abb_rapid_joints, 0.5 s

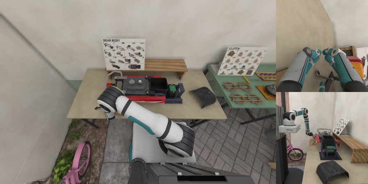R joints -63 69 99 37 -59 65, 471 536 54, 81 47 -36, 57 -77 28, 82, tips 0 -16 146, 16 -5 147, 10 13 147, -67 92 132, -15 -5 147. Torso joints 713. Base. Head 0 57. Camera 11 190 906, 54 0 -84, 0 -100 0
MoveAbsJ [-63.5,68.6,99.3,36.6,-59.2,65.1], vmax, fine, tool0;
g_MoveTo 81.7;
Set_thumb [0.0,-15.9,146.3];
Set_index [15.8,-5.1,147.0];
Set_middle [9.8,13.5,146.8];
Set_ring [-66.6,92.5,131.6];
Set_little [-15.3,-5.1,146.8];
Set_torso [713.2];
Set_base [0.0,0.0,0.0];
Set_head [0.1,57.0];

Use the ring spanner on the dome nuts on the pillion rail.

MoveAbsJ [-58.6,70.8,98.4,32.4,-61.9,66.1], vmax, fine, tool0;
Set_index [15.9,-5.4,146.9];
Set_middle [9.8,13.3,146.9];
Set_ring [-67.4,93.0,131.2];
Set_little [-15.4,-5.4,146.8];
